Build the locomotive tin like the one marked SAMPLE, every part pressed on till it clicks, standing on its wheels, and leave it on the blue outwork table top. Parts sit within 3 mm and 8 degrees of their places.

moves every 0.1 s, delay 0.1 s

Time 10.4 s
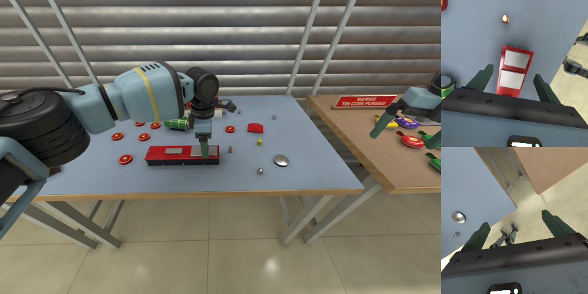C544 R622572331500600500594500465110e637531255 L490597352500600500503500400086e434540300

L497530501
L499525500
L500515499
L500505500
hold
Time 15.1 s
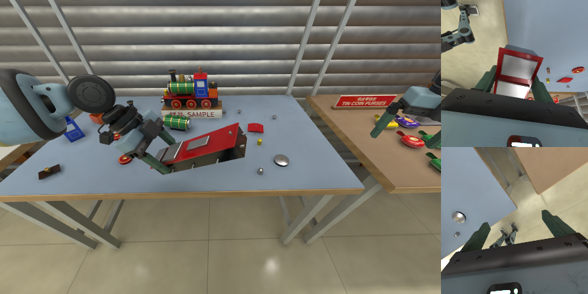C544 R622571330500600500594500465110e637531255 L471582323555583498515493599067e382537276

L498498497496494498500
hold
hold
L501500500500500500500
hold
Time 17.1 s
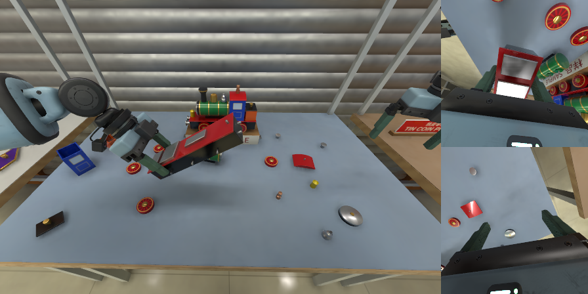C544 R622572331500600500594500465110e636531256 L470582322557582497504500600067e380537274

B537525505
B531520504
B522515503
B513509501
hold
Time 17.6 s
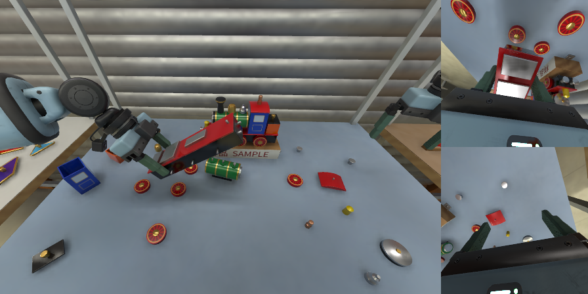C544 R622572330500600500594500465110e637531255 L470582322558582497504500600067e380537273

hold
hold
hold
hold
R501510507500500500460
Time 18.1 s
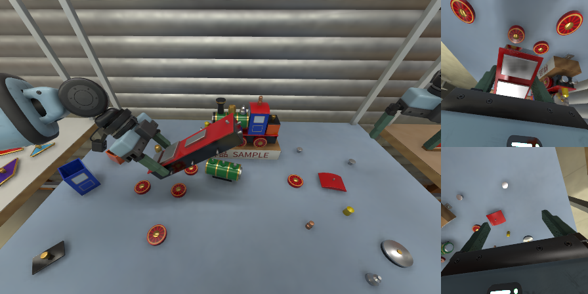C544 R622572331500600500594500465110e637531255 L470582322557582497504500600067e380537274

R502522515500500500460
R503535523500500500460
R504543528500500500460
R504547528500500499463
R504545524
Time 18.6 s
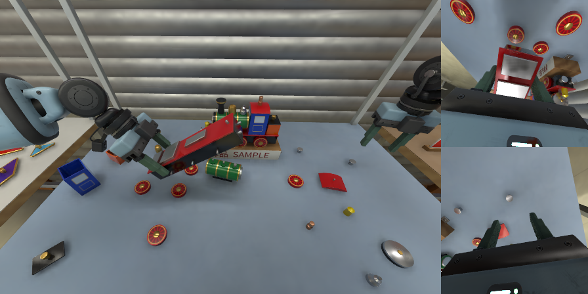C544 R623588341499600499594500465055e632536263 L470582322557582497504500600067e380537274

R503538514
R501528505
R500514501
hold
hold
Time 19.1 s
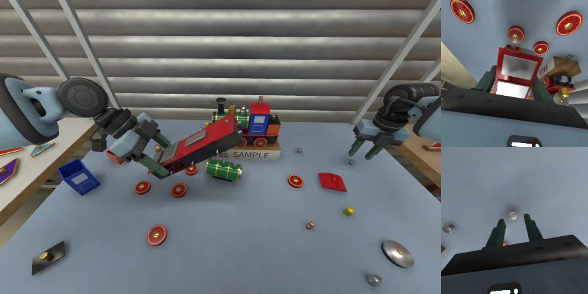C544 R624603347500600500594500465040e627543269 L470582322558582497504500600067e380537274

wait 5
R501500499
hold
R500500500
hold
R499501500
R498509500
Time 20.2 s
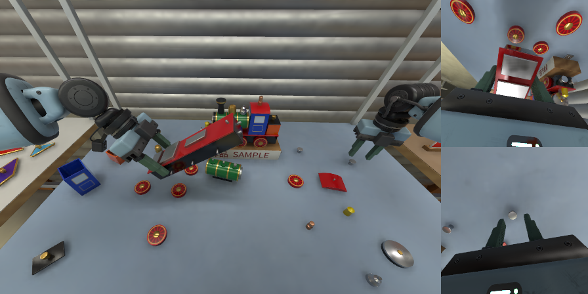C544 R624603347500600500594500465040e628543269 L470582322558582497504500600067e380537274

R497517500
R498520500
R499518500
R500511500
hold
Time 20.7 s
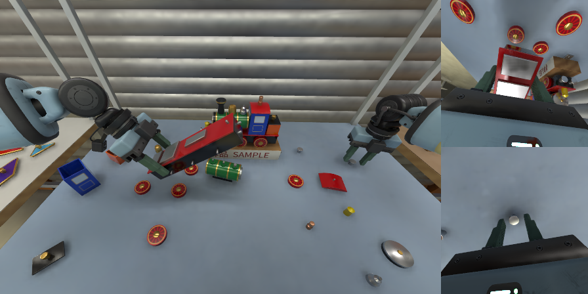C544 R623611347500600500594500465040e627547270 L470582322558582497504500600067e380537274

hold
hold
R500500500500500500460
hold
hold
hold
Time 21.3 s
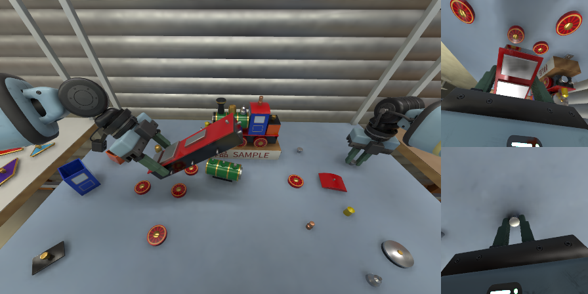C544 R623612347500600500594500465020e627547270 L470582322558582497504500600067e380537274

hold
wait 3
R496489499500499502500e501492499
R489478497500499504500
R474471492501498508500
R461469487501496511500
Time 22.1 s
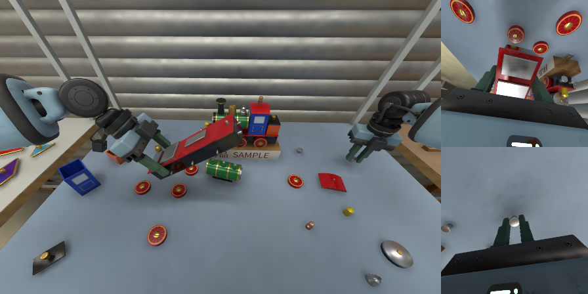C544 R620606346496600500594504466020e628545269 L470583322558582497504500600067e380537274

R453466486501496513500
R450467485501496514500
R449467485501495515500
R449467485501495515500e505492493
R449467484502496515500
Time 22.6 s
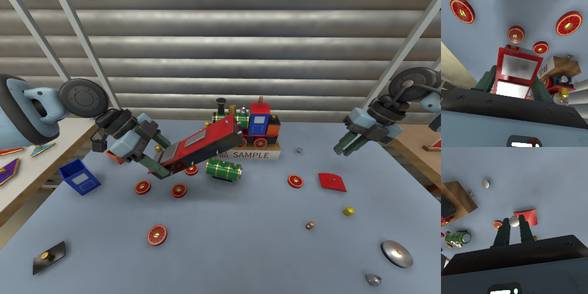C544 R594588338472596501593528474020e633541263 L470582322558582497504500600067e380537274

R448467484502496514500
R449467485502496514500
R449468485503496514500
R449469485503496514500e499495500
R448469484503496515500
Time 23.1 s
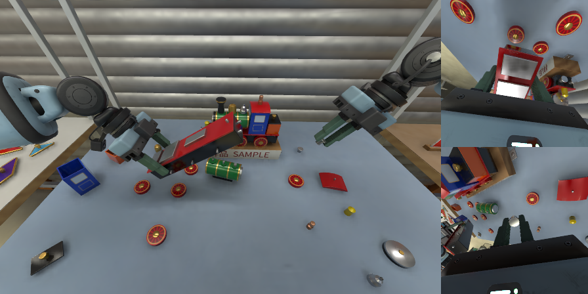C544 R566570328448586502584551483020e634537261 L470582322558582497504500600067e380537274

R448468485504496515500
R449469485504496514500
R449469485504496514500e493497508
R449470485504497514500e492495509
R451472486503497513500
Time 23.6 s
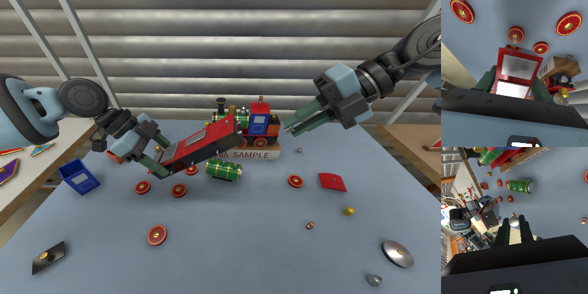C544 R538553320428569503569572493020e631536264 L470582322557582497504500600067e380537274

R454478487503497512500
R464491492503498508500
R476502497502500504500
R489504500
R497502500
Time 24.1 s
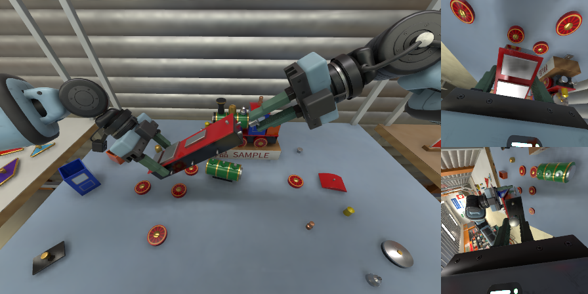C544 R519547315418557504557582498020e626536270 L470583322557582497504500600067e380537274

hold
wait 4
R498503497
R495505495
R494506495
R494506497
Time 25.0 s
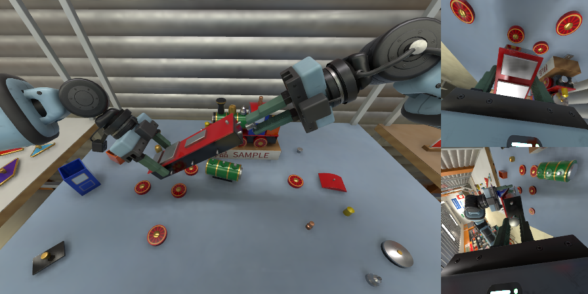C544 R518549314418557504557582498020e626537271 L470582322558582497504500600067e380537274

R495504499
R496503500e498497502
R496502500
R497502500
R498501500
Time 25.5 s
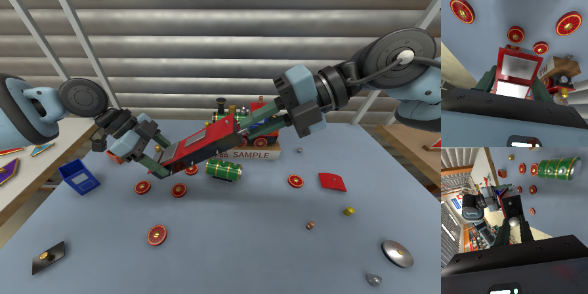C544 R515551313418557504557582498020e625536271 L470582322557582497504500600067e380537274

hold
hold
R500500500
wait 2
R498501500 L501499500
R496503500 L502498500
R496503500 L502498500
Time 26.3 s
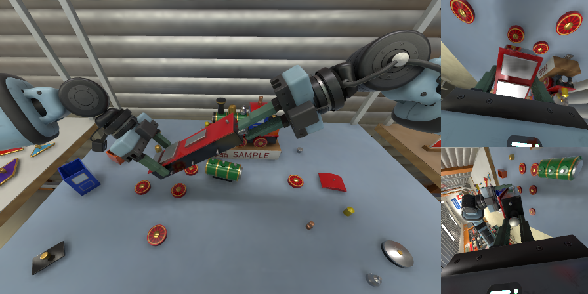C544 R514551313418557504557582498020e624536272 L470582322557582497504500600067e380537274

R495504500 L503497499
R493505500 L505496499
R492506500 L506495499
R490507499 L507495499
R489508499 L509494499
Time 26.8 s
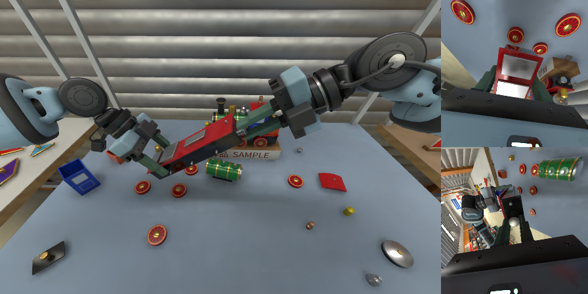C544 R514552314418557504557582498020e624536272 L469582322557582497504501600067e380537274

hold
hold
R495504498 L507495499
R499501498 L505496499
R502500498499499500500 L503498499
R503499499 L501499499
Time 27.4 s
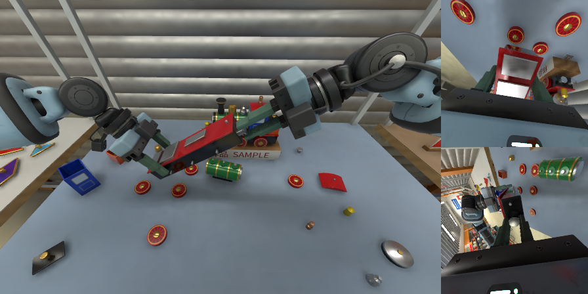C544 R514551313418557504557582498020e624537272 L470582322557582497504500600067e380537274

R503498500
L499500500
hold
hold
hold
R500500500500500500512
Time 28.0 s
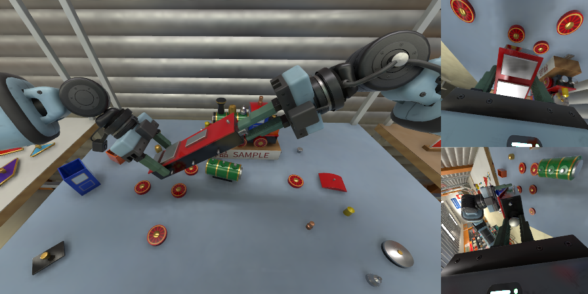C544 R514551313418557503557582498020e624537272 L470582322557582497504500600067e380537274

R499501500
R498501500
hold
hold
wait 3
R511497502499501499508
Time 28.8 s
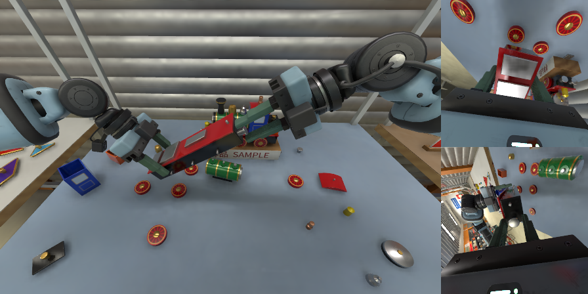C544 R514552313418557503557582498032e624537272 L470582322558582497504500600067e380537274

R523496506498501496500
R533507515496503491500e506493493 Le500500501
R538521524494505486500e501491497
R541528530492506483500
R542531531492507483500
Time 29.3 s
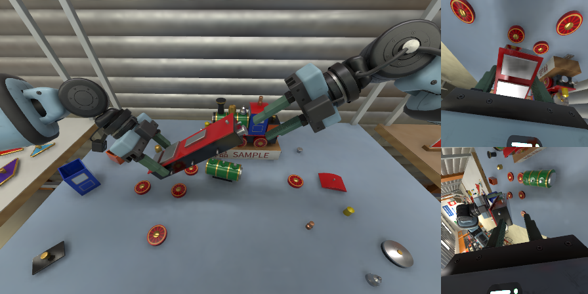C544 R527555320426567503567574490040e626535270 L470582322557582498504500600067e380537274

R543531532493508482500
R543532532494508482500 L500499500
R541532532495508482500e488496510
R541533532495508482500e486496511
R541532532495509482500e482499515
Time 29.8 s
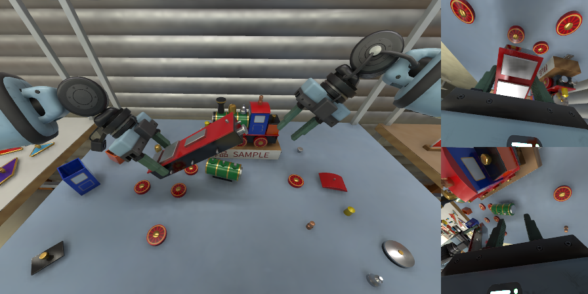C544 R549571337452588502584546472040e622533274 L470582322557582497504500600067e380537274

R541533532496509482500e480501516
R540534532497509482500e478504517
R539534532498509482500e474505518
R537534529498509482500
R533531526499508484500
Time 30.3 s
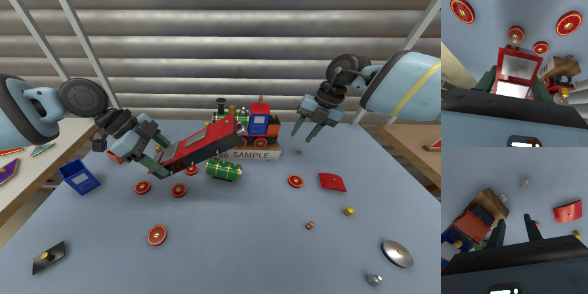C544 R571590355483599500588515455040e610535283 L470582322557582497504500600067e380537274

R521529516500505489500
R509524507501503494500
R502514502
hold
hold
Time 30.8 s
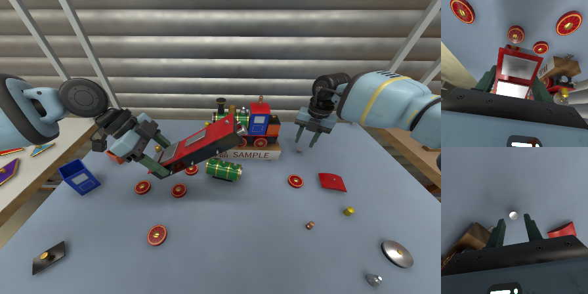C544 R581603362500600500585500447040e601540288 L470582322557582497504500600067e380537274

hold
hold
R498509500
R497518499
R498522499
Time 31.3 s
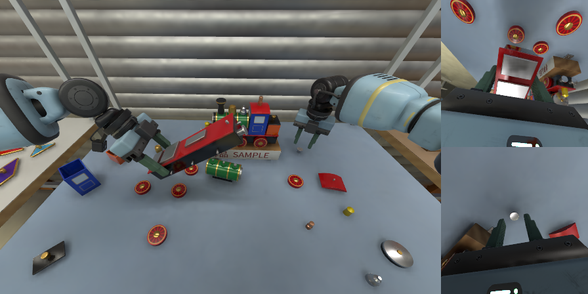C544 R581606362500600500585500447040e601541288 L470582322557582497504500600067e380537274

R499518500
R499511500
hold
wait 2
R500500500500500500460
hold
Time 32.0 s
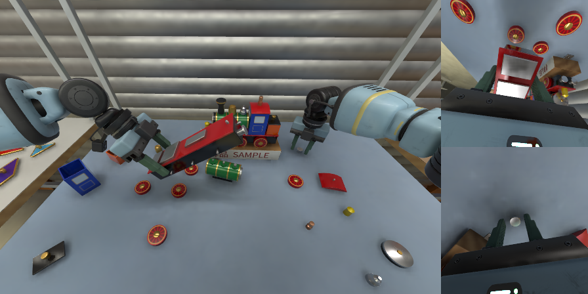C544 R580612362500600500585500447040e601545288 L470582322557582497504500600067e380537274

hold
hold
hold
hold
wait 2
R497489498500499502500
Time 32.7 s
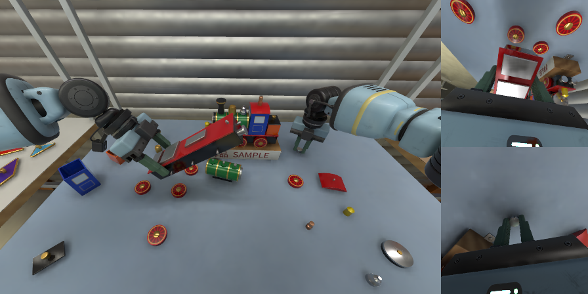C544 R580612362500600500585500447020e601545289 L470582322557582497504500600067e380537274

R493477494500497505500
R483466487501495510500
R472462480501493514500
R466460477502491517500
R464459475502491518500
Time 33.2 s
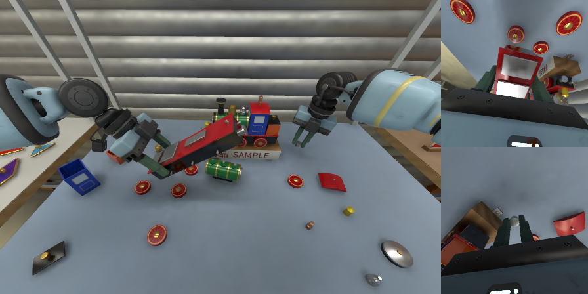C544 R571597356484599501588515455020e608539284 L470582322558582497504500600067e380537274

R463458474503491518500e522489483
R463459473504491518500
R462459474504491518500
R462459474504491518500
R462459474505492518500
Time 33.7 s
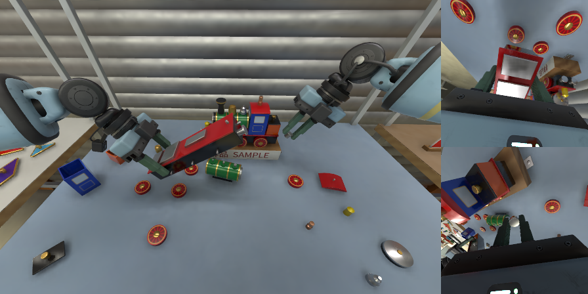C544 R551574341452588502584546472020e619535276 L470582322558582497504500600067e380537274

R462460474506492518500
R461460473507492518500e509500491
R461461474507493518500e507499493
R462463475507494517500
R464470478507495515500
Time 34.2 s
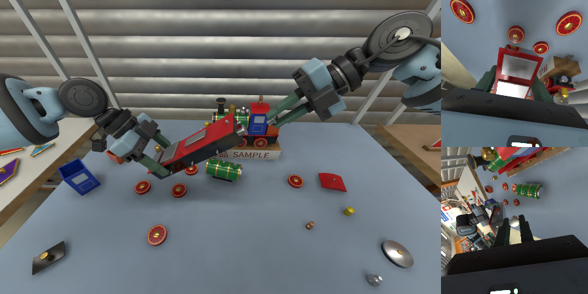C544 R531553326426567503567574490020e624535271 L470582322558582497504500600067e380537274

R470485486505496510500
R478500495502498505500
R488504500
hold
hold
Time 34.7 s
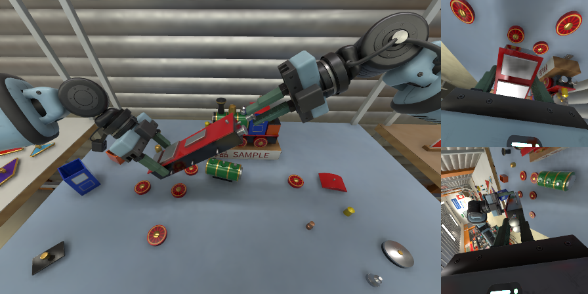C544 R519548321418557503557582498020e623537273 L470582322557582497504500600067e380537274

hold
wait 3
R498503500
R495505500
R494505501
R495503501
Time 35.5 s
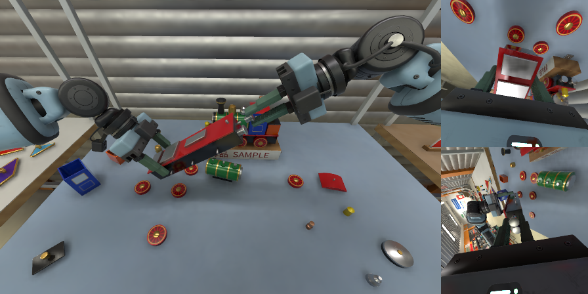C544 R518549321418557503557582498020e623537274 L470582322557582497504500600067e380537274

R496503500
R496503500
R496502500
R497502500
hold
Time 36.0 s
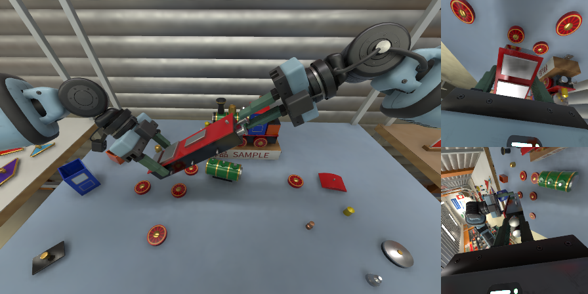C544 R515551322418557503557582498020e621538275 L470582322557582497504500600067e380537274

hold
R500500500
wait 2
R498501500 L501499500
R496503500 L502498500
R495503500 L502498500
R494504500e496498503 L503497500
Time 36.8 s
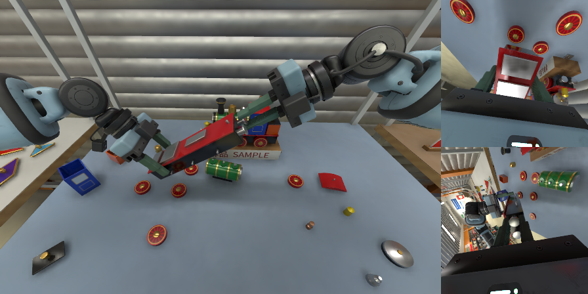C544 R514551322418557504557582498020e621538275 L470582322557582497504500600067e380537274

R493505499e496497503 L505496499
R492506499
R490508498 L507495499
R489507498 L508493500
R489507497
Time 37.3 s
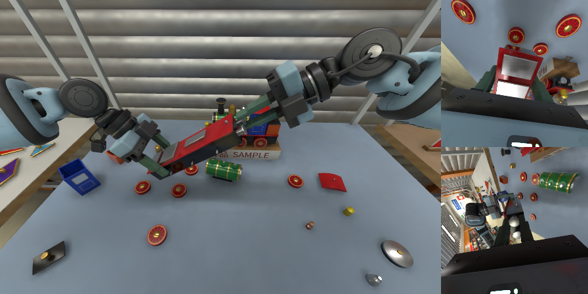C544 R514552323418557504557582497020e620537275 L469583322557582497503501600067e380537274

hold
R494504497 L507495499
R498501497 L505497499
R501499498 L503498500
R503498498 L501499500
hold
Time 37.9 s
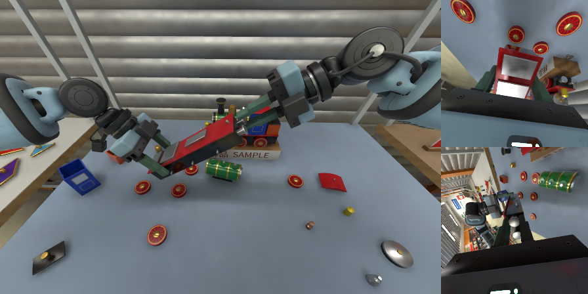C544 R514551322418557504557582498020e621537275 L470582322557582497504500600067e380537274

L499500500
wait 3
R500500500500500500512
R499501500
R499501500 L499500500
hold
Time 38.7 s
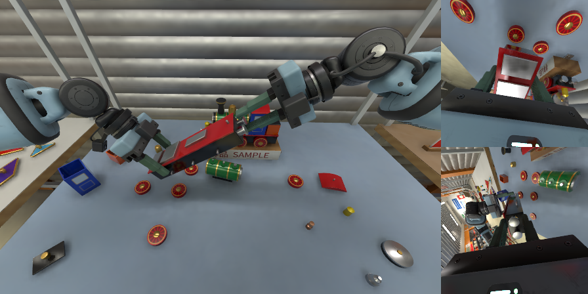C544 R514551322418557504557582498031e621538275 L470582322557582497504500600067e380537274

hold
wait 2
R512496499500500498500
R526494498500500494500
R541501495499500488500
R552512491499500482500e517486480 L502500499500500500500
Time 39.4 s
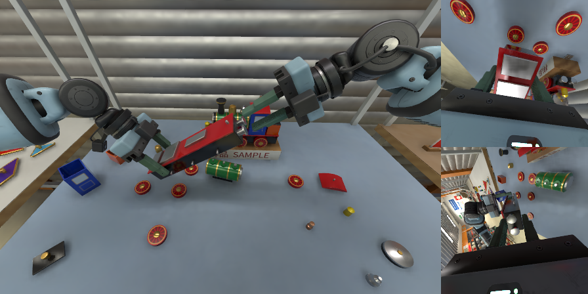C544 R520550321420560504560580498032e623536273 L470582322558582497504500600067e380538274

R559518489499500478500 L508505496501502504500
R561519488499499477500 L517510491503504509500
R562521489498499477500 L527517486504506515500
R562521489498500476500e512494482 L534521483505507519500
R562521489498500476500e512494481 L538524481505508521500e552480533
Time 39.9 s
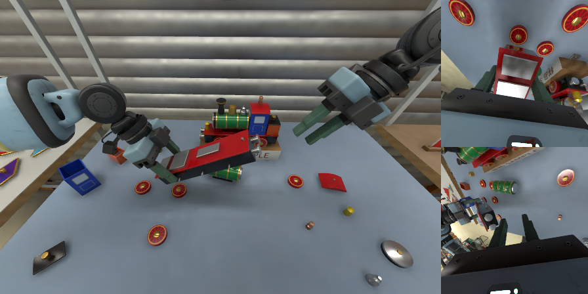C544 R551559316449586502586551497032e632532262 L477587318545589498510498599067e387535280

R562520488499500476500e512498482 L538525480504509521500e561481531
R560520489499500477500e511501483 L535525482503509519500e565488527
R555519490498499479500e509501485 L530525485502508517500
R543514492499499483500 L520522490501506512500
R530510494499500488500 L510519494501504507500
